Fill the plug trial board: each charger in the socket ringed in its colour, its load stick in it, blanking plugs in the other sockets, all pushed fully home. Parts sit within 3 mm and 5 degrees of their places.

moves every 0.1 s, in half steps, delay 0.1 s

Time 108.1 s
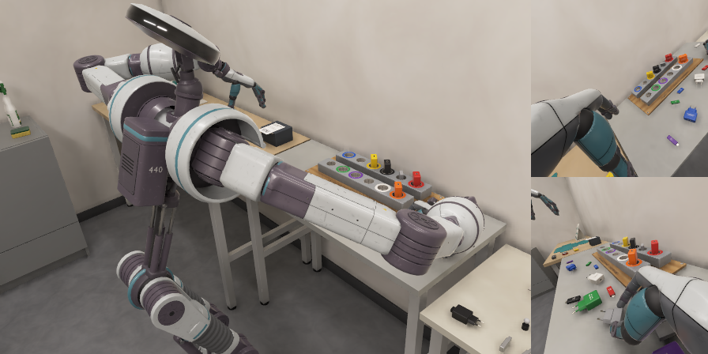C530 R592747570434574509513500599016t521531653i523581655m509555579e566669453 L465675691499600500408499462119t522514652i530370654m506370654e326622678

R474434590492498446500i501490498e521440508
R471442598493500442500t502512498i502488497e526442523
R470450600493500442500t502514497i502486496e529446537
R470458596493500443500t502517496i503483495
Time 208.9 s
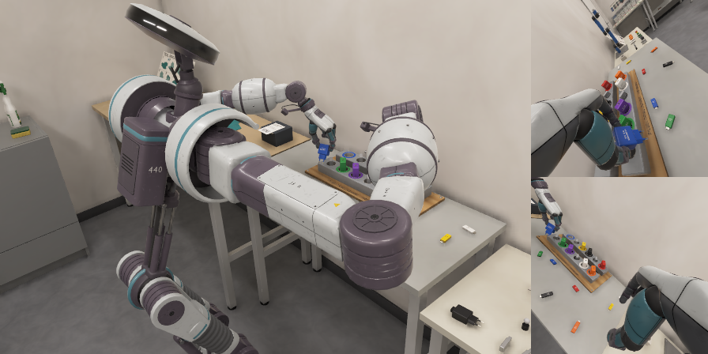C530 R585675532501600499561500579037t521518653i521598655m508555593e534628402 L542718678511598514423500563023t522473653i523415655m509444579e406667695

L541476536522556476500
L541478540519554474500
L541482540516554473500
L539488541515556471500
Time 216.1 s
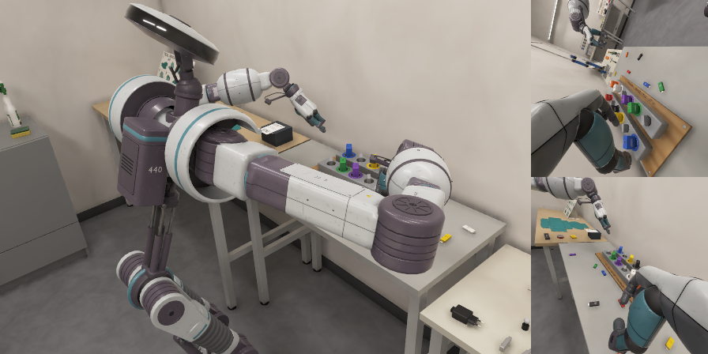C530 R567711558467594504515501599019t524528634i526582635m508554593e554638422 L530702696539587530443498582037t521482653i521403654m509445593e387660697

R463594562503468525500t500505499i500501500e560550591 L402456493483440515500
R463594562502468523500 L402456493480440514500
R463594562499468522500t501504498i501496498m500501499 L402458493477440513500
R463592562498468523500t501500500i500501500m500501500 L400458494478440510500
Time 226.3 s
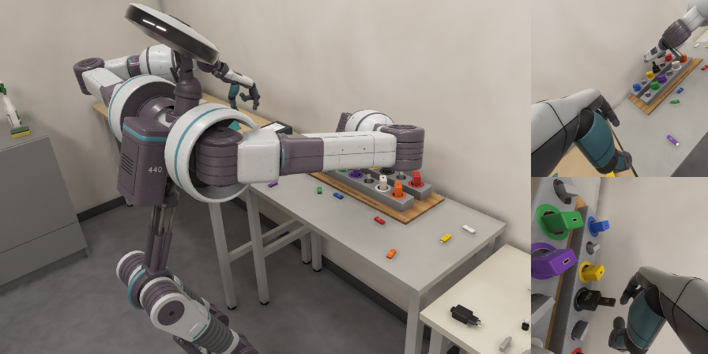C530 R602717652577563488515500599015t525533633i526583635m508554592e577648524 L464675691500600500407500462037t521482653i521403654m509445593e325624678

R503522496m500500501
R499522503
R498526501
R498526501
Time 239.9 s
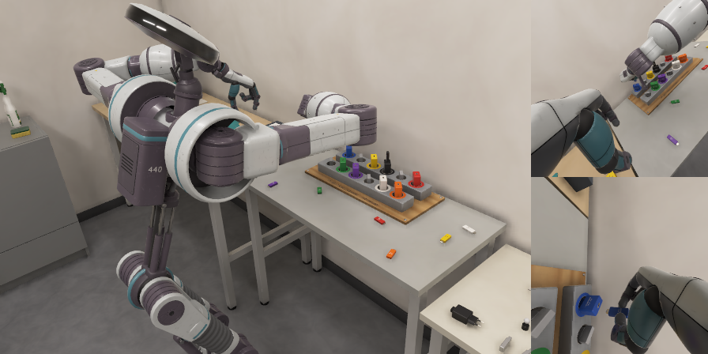C530 R569715697572569487521497598004t524540633i527573636m509556579e556648569 L464675691499600500407500462037t521482653i521403654m509445593e326624678

R505526515501492488500
R502520504t501506498
R500512500500498500500t501504499i501495498
R500504500500498500500t501503499i501496498m500500501
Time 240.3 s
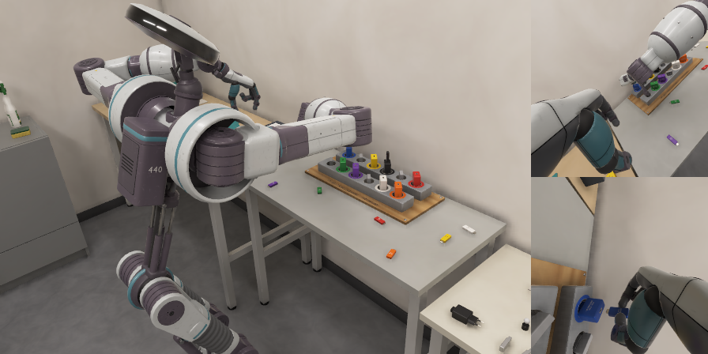C530 R570720700577563490516496599004t524540633i527573636m509556579e553651572 L464675691499600500407500462037t521482653i521403654m509445593e326624678

Rm500499502
hold
Rm500499502
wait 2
R501502497502502499500
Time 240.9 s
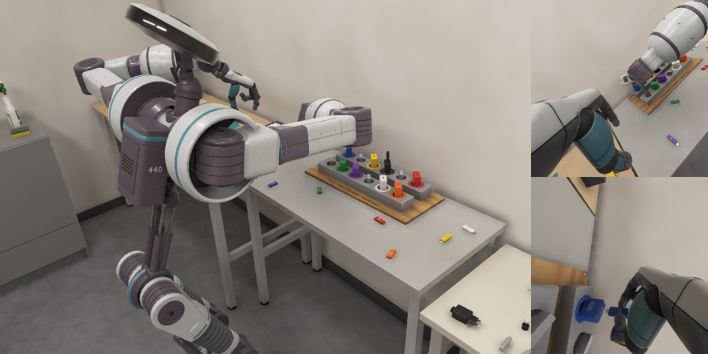C530 R570720700577563490515496599004t525540633i527573636m509555581e553651572 L464675691499600500407500462037t521482653i521403654m509445593e325624678

R500504496
R500510496502502499500
R499512498
R500516500
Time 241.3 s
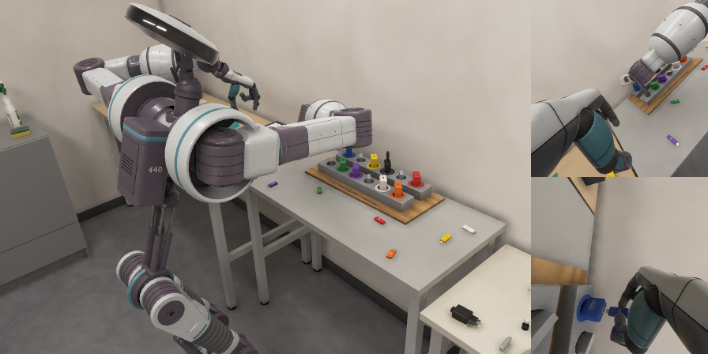C530 R570721699577563490516495599004t525540633i527573636m509555581e553652572 L464675691499600500407500462037t521482653i521403654m509445593e325624678

R501512502
R500512500
R500508500
R500506500
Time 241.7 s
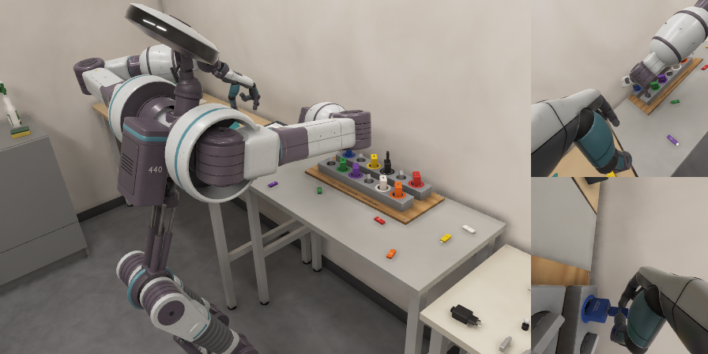C530 R570724699577563490516495599004t525540633i527573636m509555581e552654572 L464675691499600500407500462037t521482653i521403654m509445593e325624678

hold
hold
hold
hold
R500502500t500502499i500498499
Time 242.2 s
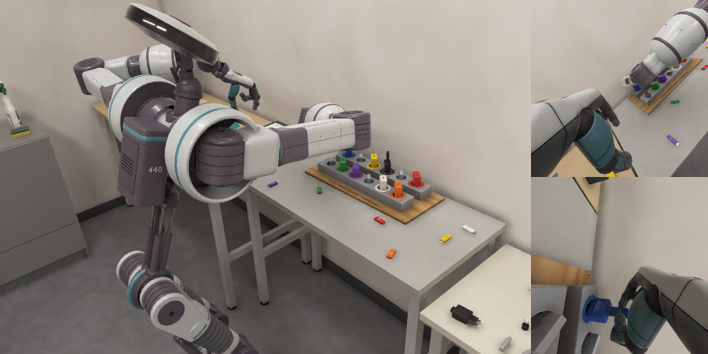C530 R570724699577563490516495599004t525540633i527573636m509555581e552654572 L464675691499600500407500462037t521482653i521403654m509445593e325624678

R500504500t501500500i500499500
Rt500499500i500501500
hold
Rt500499500i500501500
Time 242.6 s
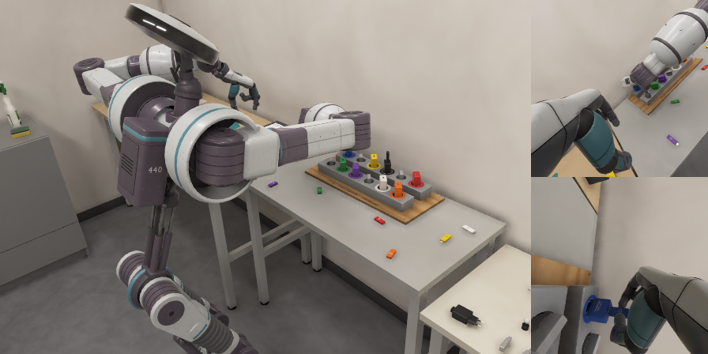C530 R570724699577563490516495599006t525538633i527574636m509555581e552654572 L464675691499600500407500462037t521482653i521403654m509445593e325624678

R500498500t500498500i500502500
R500486500t500494500i499506500m500500501
R500472496498500501500t500493501i499509499m500499506
R501456484494500501500t500496500i499506499m500500507e515464491
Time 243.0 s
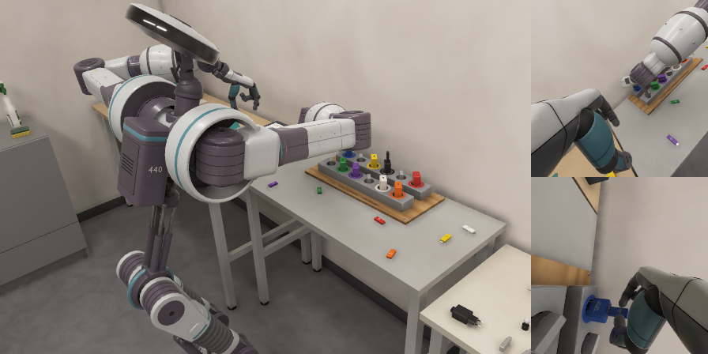C530 R570723699577563490516495599011t525535633i526578636m509555582e552654572 L464675691499600500407500462037t521482653i521403654m509445593e325624678

R503454472492500502500t499500500m500500508e521458484
R503474468492500502500t500502500m500500506
R501504473t500501500m500500504
R501522484
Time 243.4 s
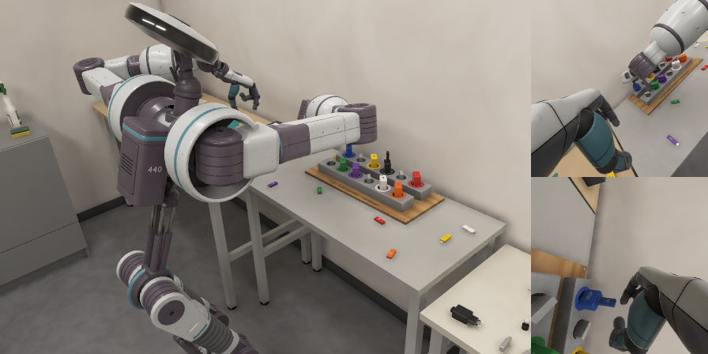C530 R570716694577563488516500599015t524533633i526583635m509554591e556648569 L464675691500600500407500462037t521482653i521403654m509445593e325624678

R501522497
R501520502m500500501
R498526501
hold
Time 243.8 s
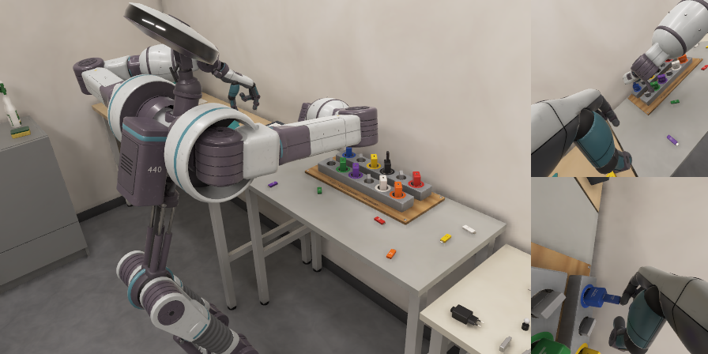C530 R570719693577563488516499599014t524534633i526582634m509554593e556650568 L464675691500600501407500462037t521482653i521403654m509445593e325624678

R501522502496500502500i500502502
hold
Ri500502503
Ri499502504
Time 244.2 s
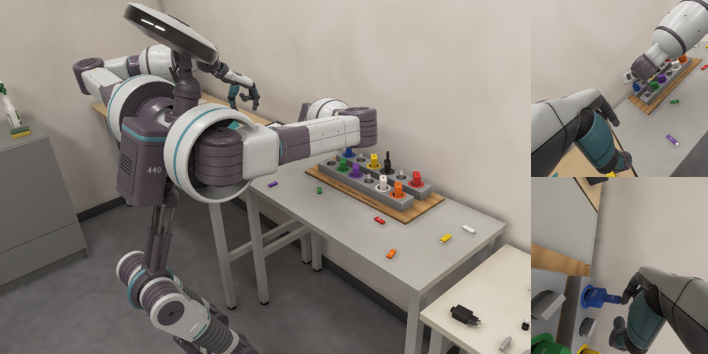C530 R570719693577563488517499599014t524534633i526582633m509554593e556650568 L464675691499600501407500462037t521482653i521403654m509445593e326624678

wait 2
R502524499
Ri499503503
Lt500501500i500498500
Ri499503504 Lt500507501i500490501
Lt500519501i500482501
Lt500527500i500474499
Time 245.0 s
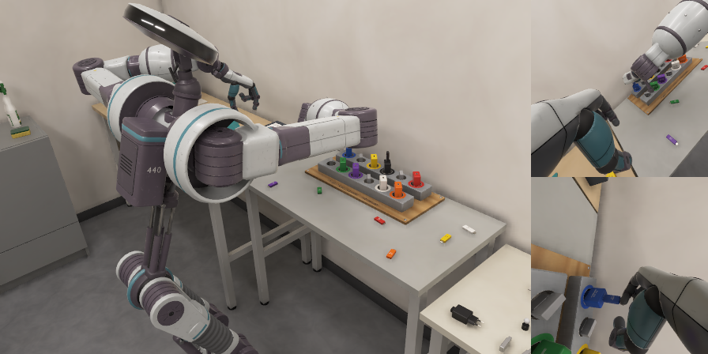C530 R570719693577563488517499599014t524534633i526582635m509554593e556650568 L464675691500600501407500462040t521483653i521400655m509445593e325624678

Ri499503503 Lt501522499
Ri499504503 Lt500515497i500486497
hold
hold
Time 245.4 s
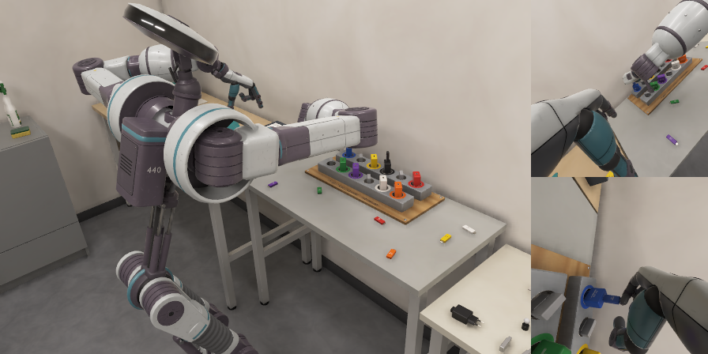C530 R570718693577563488517499599014t524534633i526582635m509554593e556650568 L464675691500600501407500462080t522510653i521374654m509445593e325624678

Lt500502500
Li501500500
hold
R502518499 L509504500t500490502i500510502
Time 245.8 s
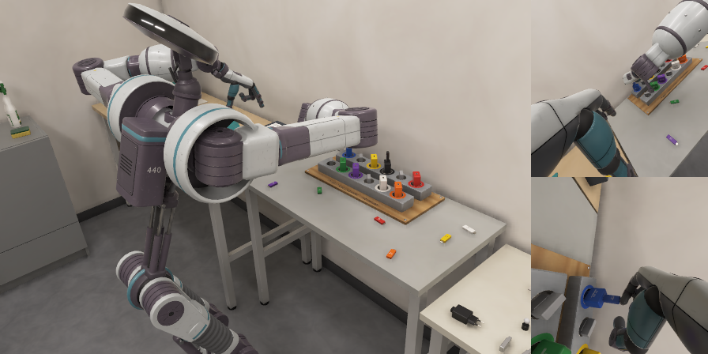C530 R570718693577563488517499599015t524534633i526583636m509554593e556650568 L464675691500600501407500462086t521514652i521371653m509445593e325624678

R504506498 L516506492497500499500t500486502i500514502
R505484487496502502500i500503502 L533514476495498498500t500485501i500515501
R508454470498504505500i500502501e527464472 L553524458490498498500t500489500i500512500
R509428445500506509500i501499499e542450452 L569536439489498496500t500491499i500510500
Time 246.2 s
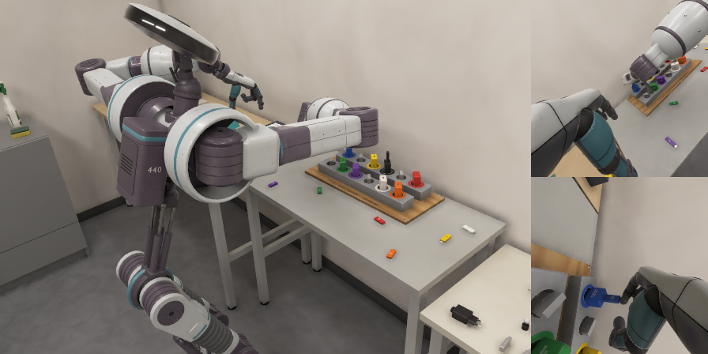C530 R570717691576564487517500599016t524533633i525586638m509554593e559647565 L468677687501600498408500461063t522499654i522386654m509445593e330628681

R511422420501508513500i500497498e551450430 L574542428489498494500t500495500
R511436402502508514500i500497498e554462413 L577548424486496493500t500494500i500505500
R513446395503510516500e553470405 L580550425486496493500t500497500
R514454392502512519500e546476401 L581552427486498493500t500490500i500509500m500500498e584558533
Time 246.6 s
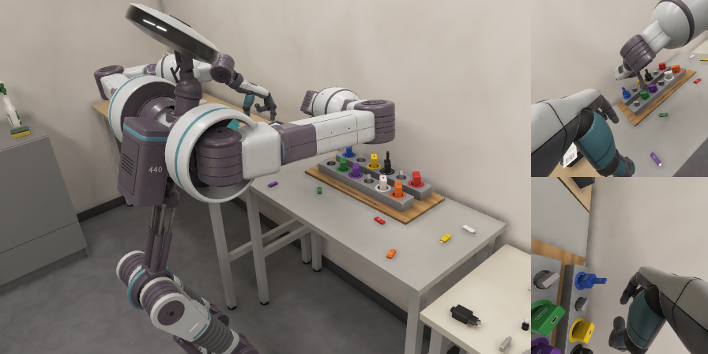C530 R572702675570570485521499598015t524533633i525583636m509554593e570639548 L483685673504599489409500460051t522492653i522395654m509445593e345639689

R513462390502512519500e542482396 L578554426488498493500t500499500i500501500m500501500e584558529
R514464388502512519500e539482394 L579552428488496493500t500499500m500500501
R512472384502512519500e533488392 L575556425486496493500m500500501
R514470383504512518500e528488385 L578552426486498493500
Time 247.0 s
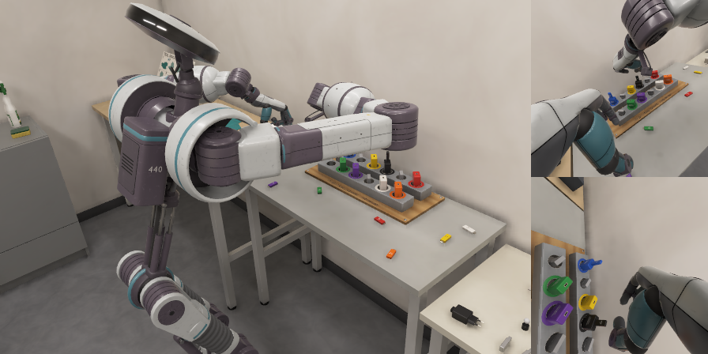C530 R574696655561577483527500596015t524533633i526583636m509554593e576636532 L497694660508598481409500458046t522488653i522398654m509446592e358648694

R515472385504512518500e522490382 L579552428488498493500
R514478383504512518500e517494380 L578556426488496493500
R514480383505512520500e510494376 L576554427488496493500
R513480381505512520500e504494372 L576554427488496493500
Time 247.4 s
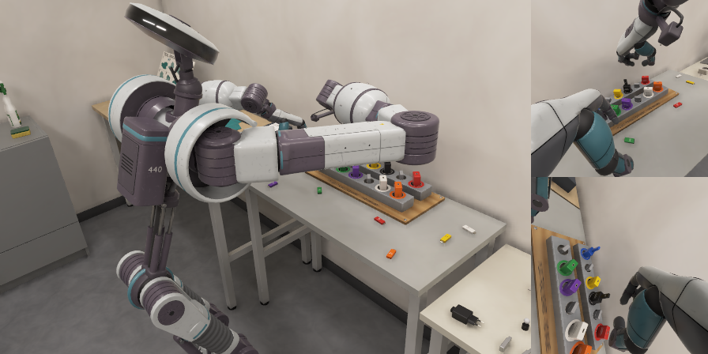C530 R576690632550585482534500594015t524533633i526583636m509554593e581634509 L513705645513595472410500456047t522488653i522396654m509445593e377663695

R515480380506512517500e497494371 L576554427488498493500
R515482380506512517500e490494370 L576554427488496493500
R513484381507510519500e481494365 L576554427488496493500
R514480383507510519500e473492362 L577554429488496493500
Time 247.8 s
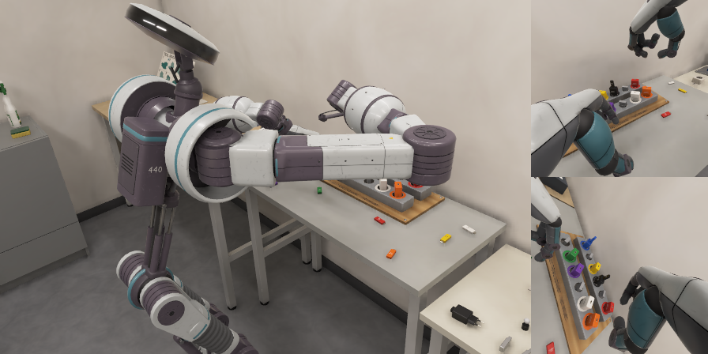C530 R579686606537591483542500591015t524533633i526583636m509554593e579633476 L531716628519591463411499454047t522488653i522396654m509445593e398681690

R515482380507512519500e464492362 L577556429488496493500
R515484380508512518500e454494365 L577556429489496490500
R513484381508512518500e446492362 L576556427489496490500
R513484381508510516500 L576558427488496493500
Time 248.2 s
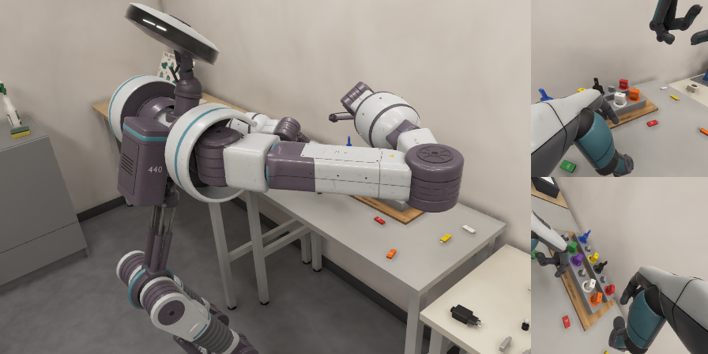C530 R581683582525596487548500588015t524533633i526583636m509554593e570631448 L547727613524586456412500452047t522488653i522396654m509445593e413695681

R515480380508510516500 L575558429488496493500
R515482380510510517500 L572558433489496492500
R513482381510512517500 L566556438489496492500e546556439
R513484386509510515500 L556548445491498491500
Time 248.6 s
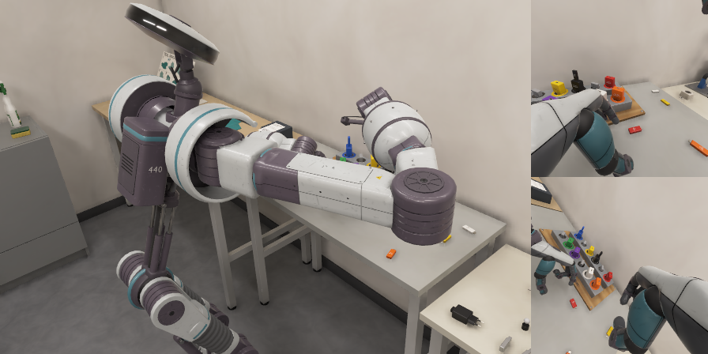C530 R583679562515599491553500585015t524533633i526583636m509554593e559630428 L560737600528582450413499451047t522488653i522396654m509445593e422706671

R511484396509510514500 L547540458492498493500
R511486411508508512500 L533534471496498495500
R508488428505506511500 L519524484
R507492448504506509500 L508516494499498498500
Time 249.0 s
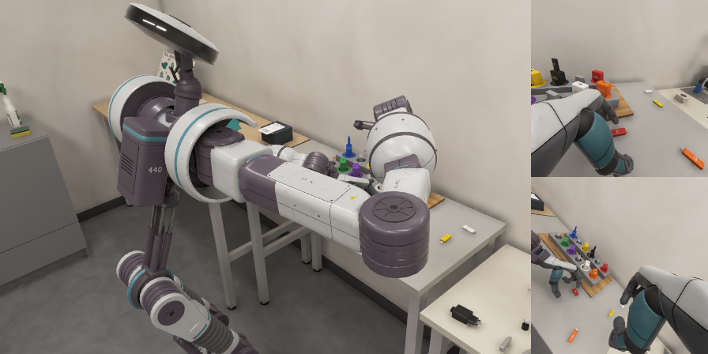C530 R585676539504600497559500580015t524533633i526583636m509554593e538628406 L571746590532578446413500450047t522488653i522396654m509445593e429714660

R504496467 L504508498
R502500481502502504500
R501500493
hold
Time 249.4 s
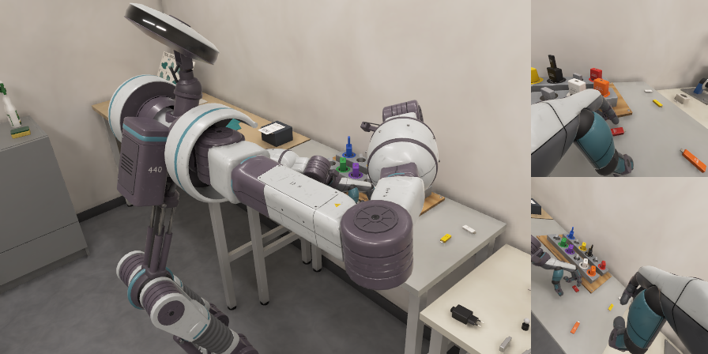C530 R585675533501600499561500579015t524533633i526583636m509554593e534628402 L571747589532577445414500449047t522488653i522396654m509445593e429715659

hold
L504510505
L508518507499502498500
L507526506
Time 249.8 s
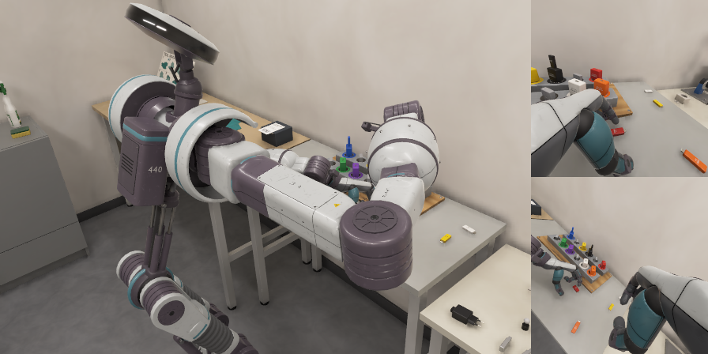C530 R586675532500600499561500579015t524533633i526583636m509554593e534628402 L572747589532577445414500449047t522488653i522396654m509445593e429715659

L503526501e500500500
L493518494e496502500
L485506492e491504500
L479502488t499500500e486508498
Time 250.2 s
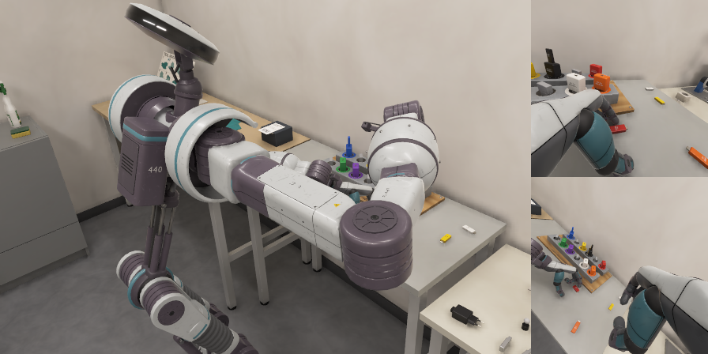C530 R586675532500600499561500579015t524533633i526583636m509554593e534628402 L572752590533577445413501450047t522488653i522396654m509445593e429715659

L481502489e486508498
L484502490t498501500e488508497
L487502491e489506496
L490502493t498502500e495504498
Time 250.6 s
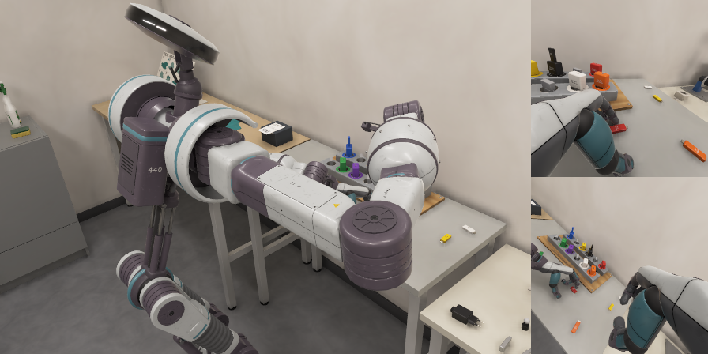C530 R586675532500600499561500579015t524533633i526583636m509554593e534628402 L569752588533577445413501450046t522487653i522396654m509445593e426716659

Le497500499
Lt498502500
Lt497502500
hold
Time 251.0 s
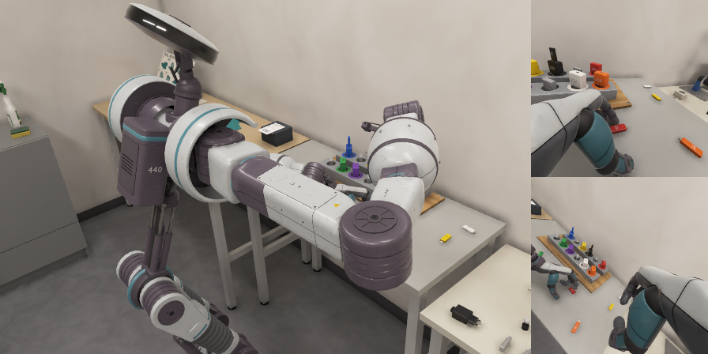C530 R586675532500600499561500579015t524533633i526583636m509554593e534628402 L567752587532577445413501450047t522488653i522396654m509445593e426717659

L500498500t499499497i500503494
L502488499t500494490i501507488
L506480504t502490483i502509484
L514478511t503490483i503509487
